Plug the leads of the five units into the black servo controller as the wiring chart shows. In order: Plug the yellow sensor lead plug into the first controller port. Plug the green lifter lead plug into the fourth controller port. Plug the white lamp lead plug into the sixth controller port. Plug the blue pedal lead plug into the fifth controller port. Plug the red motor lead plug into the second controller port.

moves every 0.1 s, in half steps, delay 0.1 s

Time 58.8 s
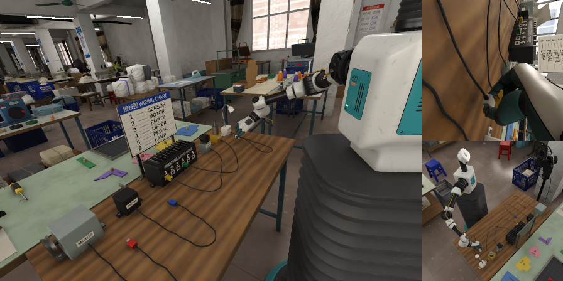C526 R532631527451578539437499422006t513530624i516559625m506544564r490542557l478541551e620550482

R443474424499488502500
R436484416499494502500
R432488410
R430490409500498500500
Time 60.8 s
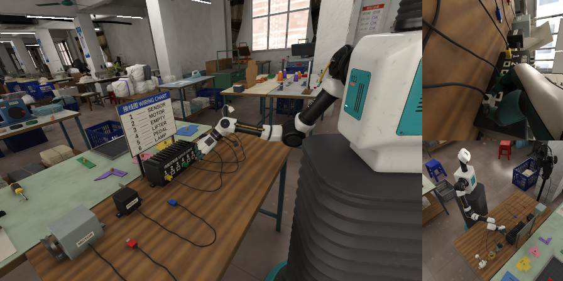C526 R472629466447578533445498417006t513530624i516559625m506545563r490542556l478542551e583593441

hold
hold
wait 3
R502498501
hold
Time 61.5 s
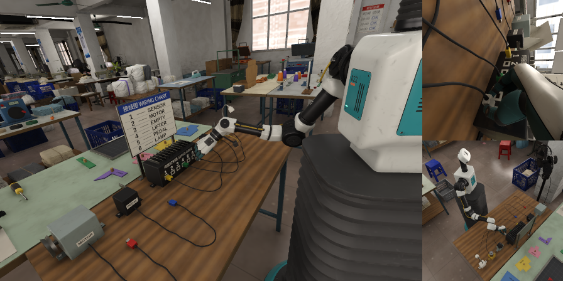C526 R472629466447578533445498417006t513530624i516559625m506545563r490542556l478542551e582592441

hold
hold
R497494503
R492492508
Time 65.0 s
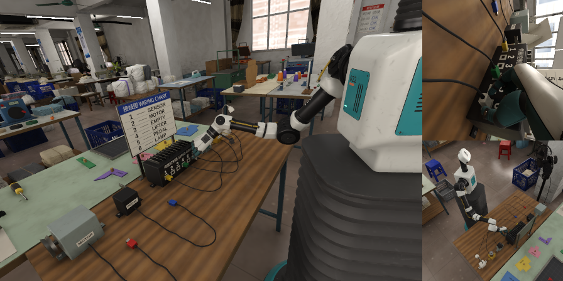C526 R469626470447578533444498417017t516524624i517569626m506544565r490542557l478541551e578590443

R544460469503518499500t499488500i499512500m500500506r501497504l501499503
R543482466501524498500m500499505r500497504l501499505
R537500470501528498500r500498503
R526508479500524500500i500499500m500500502r500500502l500500504
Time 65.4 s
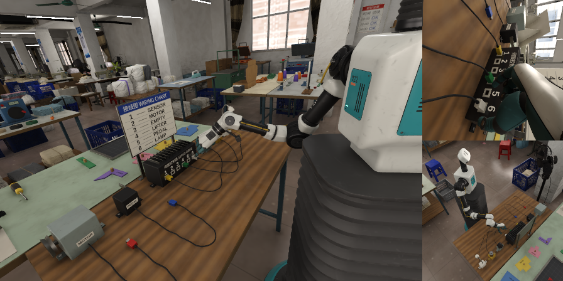C526 R477620464453578540435500424042t515508624i516586625m506543573r490540563l479539557e586594440

R519504486502516501500r500500502l500500502
R509500493502508501500
Rr500501501
Rr500501501
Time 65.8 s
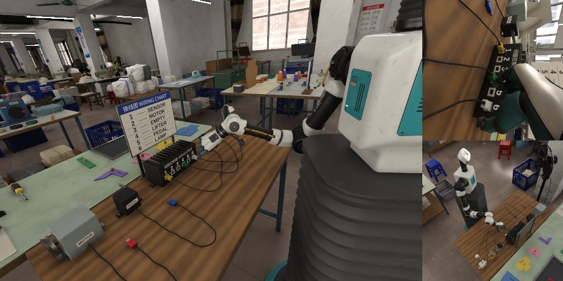C526 R481621462457578545427500431041t515508624i516585625m506544574r490539565l479539560e591598434

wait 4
R500498496
hold
hold
hold
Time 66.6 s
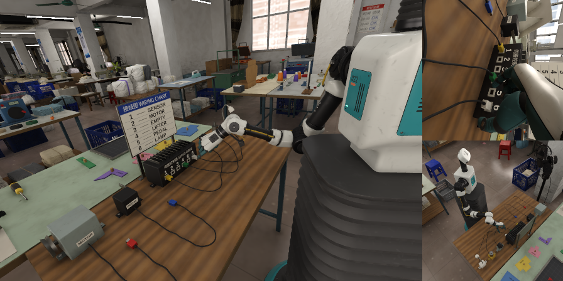C526 R481621462457578545427500431041t515508624i516585625m506544574r490540566l479539560e590598434

B500501501
B502508507
B504522518
B506537530
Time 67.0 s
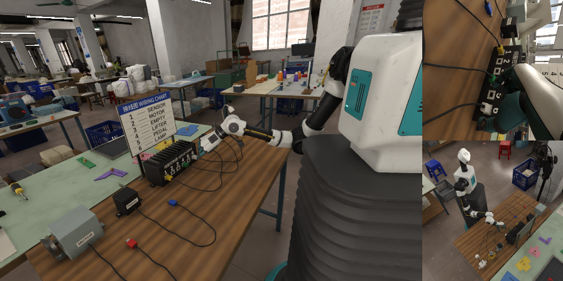C526 R479622459456578545428499430041t515508624i516585625m506544574r490540566l479539560e589598432

B508548539
B509555544
B509556545
B509552542
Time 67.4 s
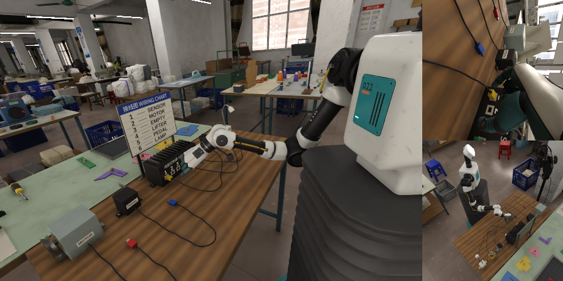C526 R461621422452578540437500422041t515508624i516585625m506544574r490540566l479539560e576598411

B507543535
B505529524
B502514512
hold
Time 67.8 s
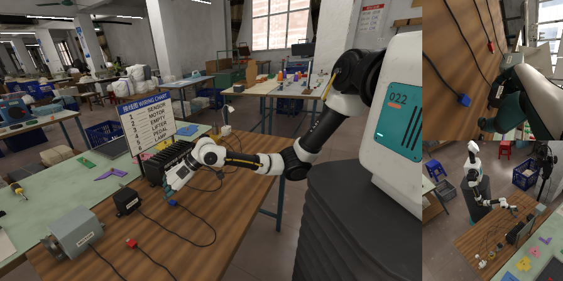C526 R451621393448578535444501417041t515508624i516585625m506544574r490540566l479539560e565598392

hold
hold
hold
hold
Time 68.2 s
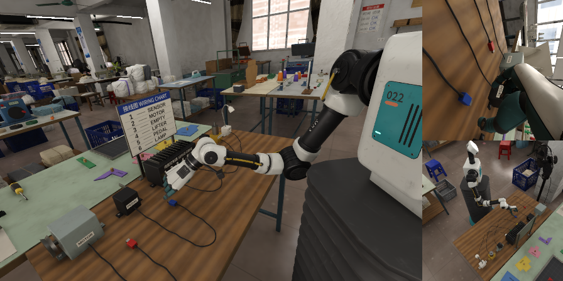C526 R451622395448578535444500417041t515508624i516585625m506544574r490540566l479539560e564598391

hold
hold
hold
R501510503500498500500t500504500i499496500
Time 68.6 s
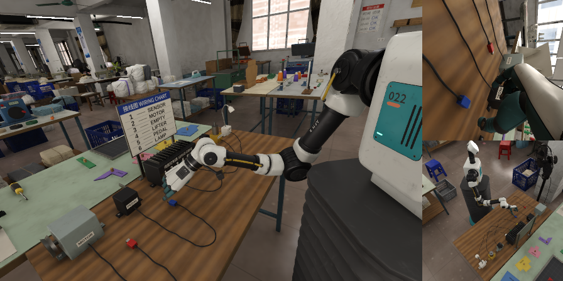C526 R451621394448578535444500417041t515508624i516585625m506544574r490540566l479539560e564598390

R501524503500494500500t500512500i499487500
R500540506500490500500t500512500
R499550508500488500500t500510500i500488500
R497552507500488500500t500509500i501488500
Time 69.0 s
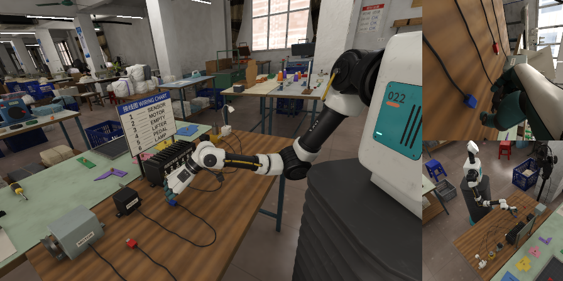C526 R450627395447578532448500415025t515519624i515574625m506544574r490540566l479539560e565598392

R497546507500490500500t500508500i501488500
R496536505500494500500t500509500i500494500
R498526504t500510500i500495500
R498514499t501503499i501495499
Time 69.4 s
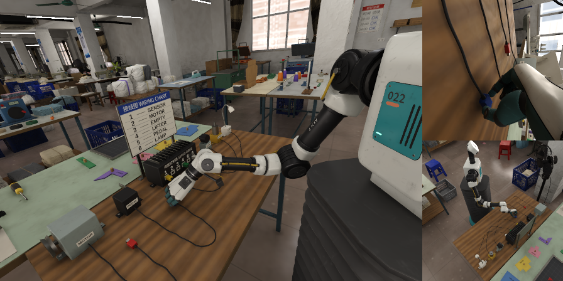C526 R449636396445578529453500412009t515529624i515562626m506544574r490540566l479539560e564597393

R501504498t501508497i502487496m500500498r500500498l500501498
Rt502515494i503480492m500500497r500500497l501500497
Rt502517494m500500497r500500497l501501497
Rt502519494i503481493m500500497r500500497l501501497
Rm500500497r500500497
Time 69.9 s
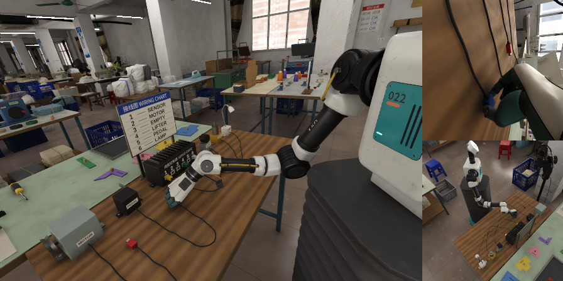C526 R449637396445578529453500412007t515530624i516559625m506544571r490540563l479539557e563597392

Rm500500497r500500497l500500498
Rm500500497r500500497l500500498
hold
R503490499m500500497r500501497l500501498
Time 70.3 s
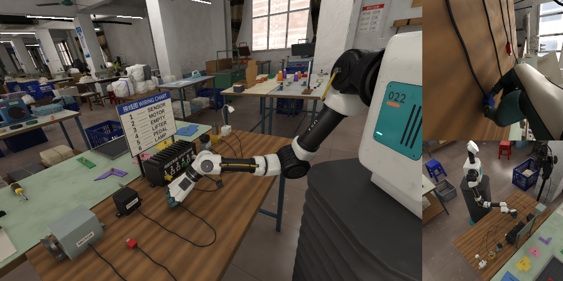C526 R449637396445578529453500412007t515530624i516559625m507544568r490540560l479540554e563597393

R503472499
R505450504m500500497l500501498
R508432512m500501498r499501499
R519436532
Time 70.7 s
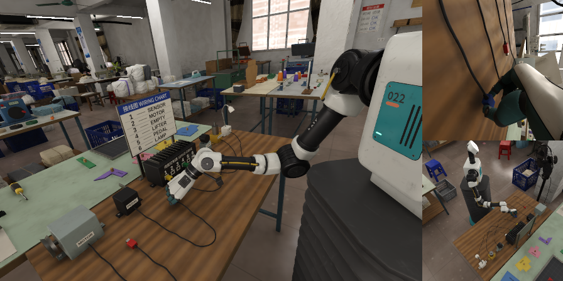C526 R449633397445578529453500412007t515530624i516559625m507544564r490541557l479541552e564597394

R533452560500502500500
R545474580498504499500m500500499r500502499
R551486591497506501500
R552492593499506502500
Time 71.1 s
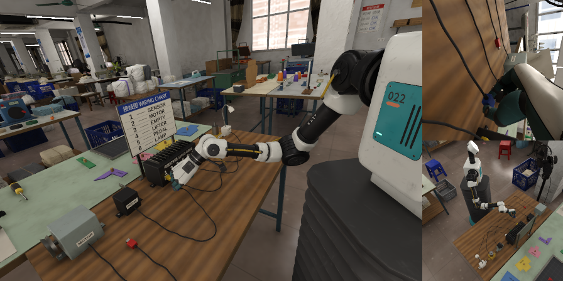C526 R455624407446578530452500412007t515530624i516559625m507545563r490542556l478541551e569592408

R552496593
R550496593500504500500
R550496593500506500500
R550496593500506500500
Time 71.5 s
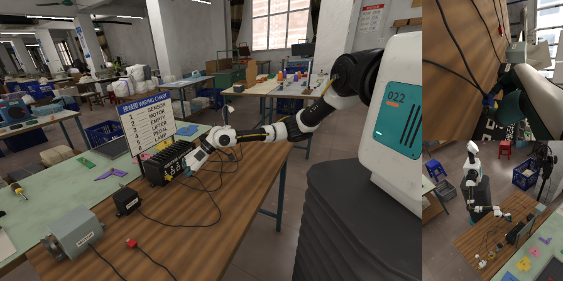C526 R465624426446578531449499414007t515530624i516559625m507545562r490543556l478541551e580578428

R550496593499506502500
R542498590
R531506587500504500500
R508514573
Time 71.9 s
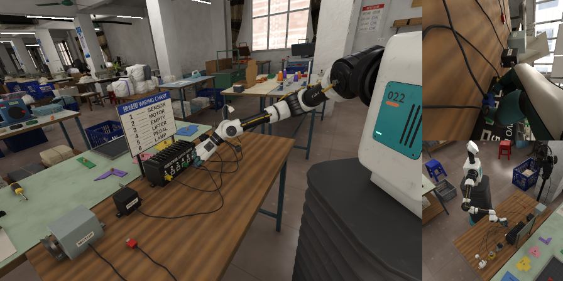C526 R474624444446578532446498416007t515530624i516559625m507545562r490543556l478541551e585557442

R484524552
R469524528
R467518516
R476506510
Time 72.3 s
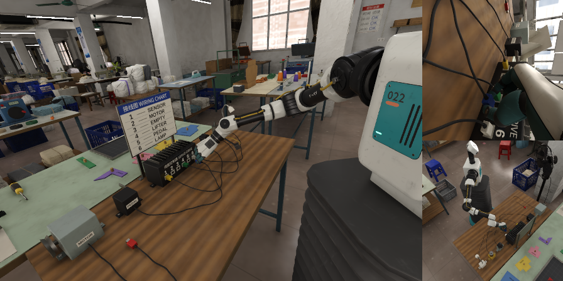C526 R472628456447578533445498416007t515530624i516559625m507545562r490543556l478541551e581561440

hold
R499496497500502500500
hold
R501496498
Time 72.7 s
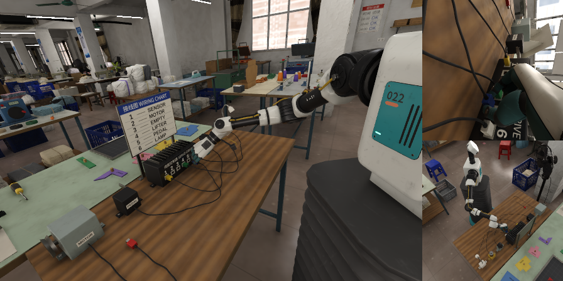C526 R469629458447578533445498416007t515530624i516559625m507545562r490543556l478541551e577565437

hold
R490496502
R482496506
R479496509
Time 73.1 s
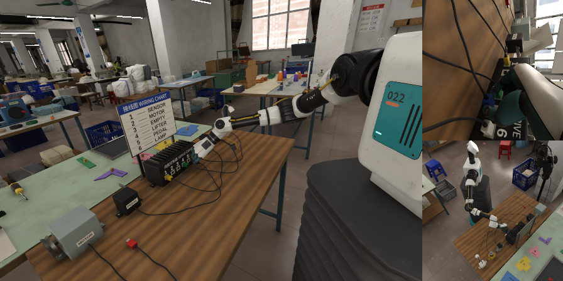C526 R469629458447578533445498417007t515530624i516559625m507545562r490543556l478541551e577566436

R482496506
R487496505
R490496502
hold
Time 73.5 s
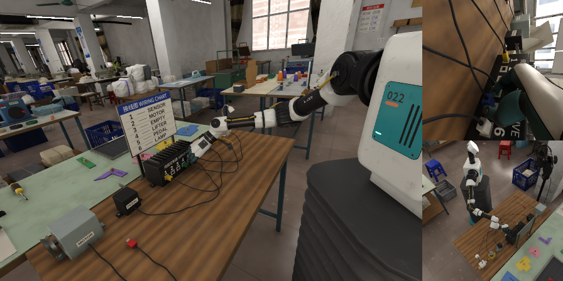C526 R465629460447578533445498417007t515530624i516559625m507545562r490543556l478541551e572568434

R498496499
hold
hold
hold
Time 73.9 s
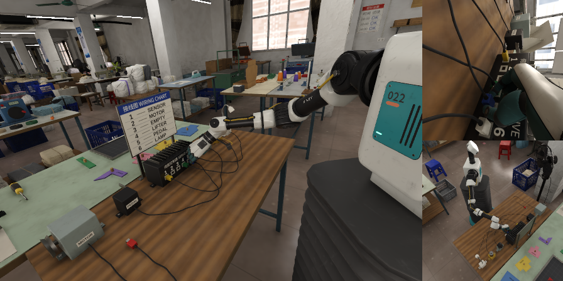C526 R464629460447578533445498417007t515530624i516559625m507545562r490543556l478541551e571569433

R497496503t504527490i505473487m500500501
R492494508t504531487i506469484
R489494511t504531487i506468484
R487496510t504531487
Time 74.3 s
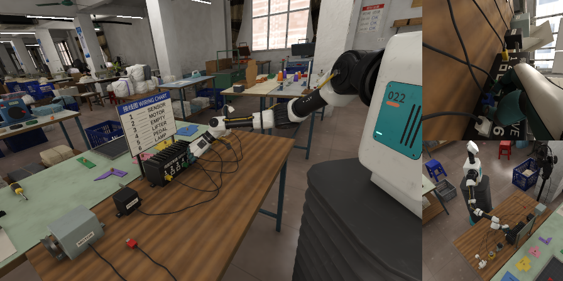C526 R463629461447578533445498417006t515531624i517559625m507545563r490543556l478541551e570569433

R486496512i506468483m500500499
R486496512
R488496512
hold
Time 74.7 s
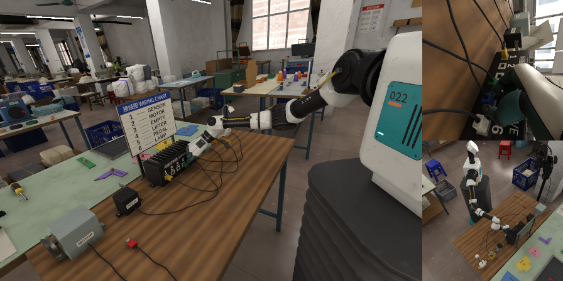C526 R462629462447579532445497417006t517531624i516559625m507545562r490543556l478541551e566569432

R494496508
hold
hold
R496496505t501516495i503483494
R499496502t500501500i500499500
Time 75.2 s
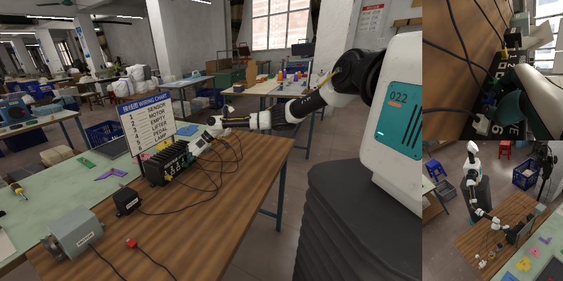C526 R462629462447579532445497416006t517531624i516559625m507545562r490543556l478541551e566569431

R500496500t500498500i499502500
R503494497t500496500i499503500
R510480491
R519468486
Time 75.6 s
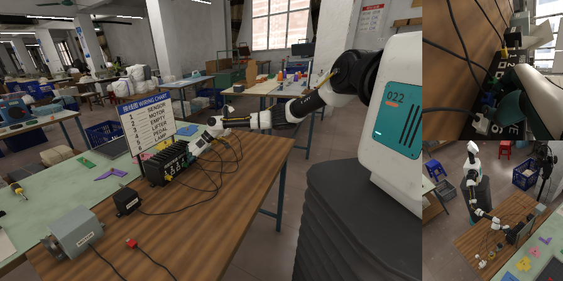C526 R462629462447578533445498417010t517528624i515563626m507545562r490543556l478541551e567569432

R520462484t500499500
R516468487t500501500i500502500m500500502r500499502l500499501
R508478491t499501500m500499505r500498504l500499503
Rm500499508r500497505l500499503
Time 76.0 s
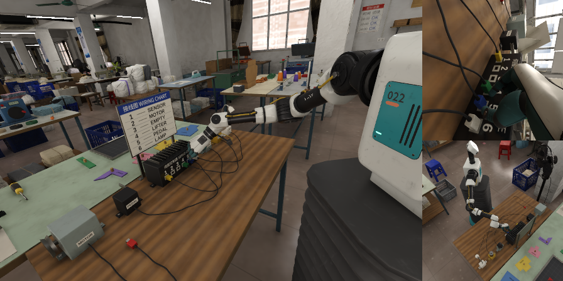C526 R465623460447578533445498417012t517527624i515564626m507545564r490543557l478541552e574564437

Rm499500505r500499506l501499505
R501498498m499500502r500500504
Rm500500502r500501503l500500503
R497496488t499488501i499512500m500500502r500500502l500500502
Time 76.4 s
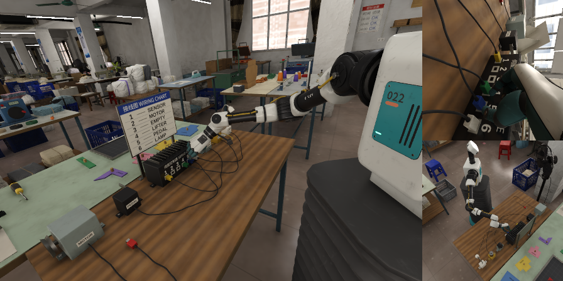C526 R465623460447578533445498417012t516527624i515565626m506544570r490541563l479540557e574563437

R492496468t499484501i499517500m500500502l500500502
R481498442m500500502r500499501
R471498418i500506499m500500502r500499501
R463498402500502500500m500500502
